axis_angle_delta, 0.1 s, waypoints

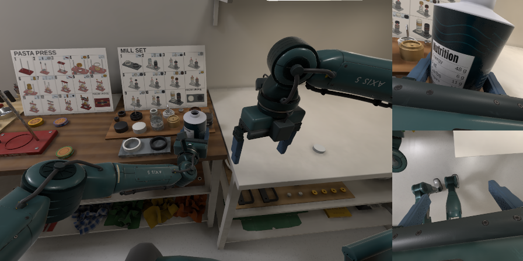R 343 -236 193, 0 0 -100, 0 -100 0, 110. L 613 -154 62, 91 -41 -1, -41 -91 0, 79. Base. Camera 112 -22 493, 74 -20 -64, -26 -97 0

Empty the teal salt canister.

right position: 0.0 0.0 0.0
left position: 0.0 0.0 -0.9; rotation: -0.86 0.44 -0.27 0.8; gripper: 10.6
